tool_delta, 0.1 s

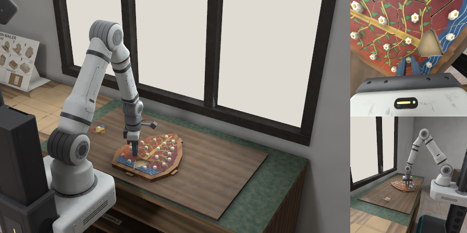R -173 1059 1566, 1 100 0, -4 0 -100, 13. Base. Camera 1849, 0 49 87, 100 0 0

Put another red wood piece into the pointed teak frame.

R500500501500500500513 B500500500
